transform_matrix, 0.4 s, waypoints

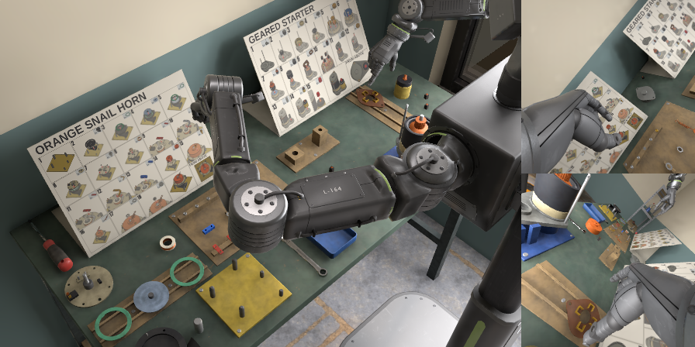R 528 -262 114, 6 0 -100, -1 100 0, 61, tips 13 -11 103, 13 89 104, 5 37 63, -8 33 55, -18 33 50. L 538 323 269, -1 0 -100, -97 26 1, 14, tips 13 -21 104, 13 -58 106, 5 -37 62, -8 -34 55, -18 -33 49. Base. Camera -250 863 1164, 51 -43 -74, -66 -75 -1
right matrix: -0.998 -0.014 0.064 0.528 -0.014 1.000 0.000 -0.262 -0.064 -0.001 -0.998 0.114; gripper: 0.061; thumb: 0.013 -0.011 0.103; index: 0.013 0.089 0.104; middle: 0.005 0.037 0.063; ring: -0.008 0.033 0.055; little: -0.018 0.033 0.050
left matrix: -0.262 -0.965 -0.006 0.538 -0.965 0.262 0.004 0.323 -0.002 0.007 -1.000 0.269; gripper: 0.014; thumb: 0.013 -0.021 0.104; index: 0.013 -0.058 0.106; middle: 0.005 -0.037 0.062; ring: -0.008 -0.034 0.055; little: -0.018 -0.033 0.049
base: 0.000 0.000 0.000

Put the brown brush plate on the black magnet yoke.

right matrix: -0.998 -0.014 0.069 0.523 -0.014 1.000 0.000 -0.263 -0.069 0.000 -0.998 0.117; thumb: 0.013 -0.010 0.103; middle: 0.005 0.036 0.063; ring: -0.008 0.034 0.055
left matrix: -0.261 -0.965 -0.002 0.533 -0.965 0.261 0.004 0.323 -0.003 0.003 -1.000 0.272; thumb: 0.013 -0.021 0.105
base: 0.026 0.000 0.000
